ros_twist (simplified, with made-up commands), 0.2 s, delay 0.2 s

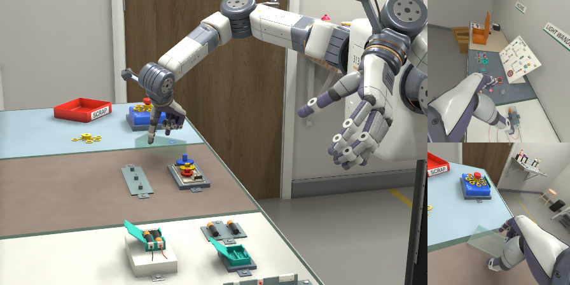R 497 -483 51, 17 -16 -97, -69 -72 0, 47, tips 15 4 124, 15 89 125, 6 43 74, -10 40 66, -21 39 59. L 446 473 350, 77 -12 -63, 2 -98 21, 96, tips 15 12 123, 21 -106 124, 4 -106 125, -13 -107 122, -28 -104 102. Base. Camera 853 1369 652, -25 -92 -31, -96 26 1

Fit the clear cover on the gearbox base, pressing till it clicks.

right_twist: {linear: {x: -0.002, y: -0.001, z: -0.019}, angular: {x: 0.00, y: 0.00, z: 0.00}}
right_gripper: {position: 0.047}
right_thumb: {thumb_x: 0.000, thumb_y: 0.000, thumb_z: 0.000}
right_index: {index_x: 0.000, index_y: 0.000, index_z: 0.000}
right_middle: {middle_x: 0.000, middle_y: 0.000, middle_z: 0.000}
right_ring: {ring_x: 0.000, ring_y: 0.000, ring_z: 0.000}
right_little: {little_x: 0.000, little_y: 0.000, little_z: 0.000}
left_twist: {linear: {x: 0.000, y: 0.000, z: 0.000}, angular: {x: 0.00, y: 0.00, z: 0.00}}
left_gripper: {position: 0.096}
left_thumb: {thumb_x: 0.000, thumb_y: 0.000, thumb_z: 0.000}
left_index: {index_x: 0.000, index_y: 0.000, index_z: 0.000}
left_middle: {middle_x: 0.000, middle_y: 0.000, middle_z: 0.000}
left_ring: {ring_x: 0.000, ring_y: 0.000, ring_z: 0.000}
left_little: {little_x: 0.000, little_y: 0.000, little_z: 0.000}
cmd_vel: {linear: {x: 0.000, y: 0.000}, angular: {z: 0.00}}
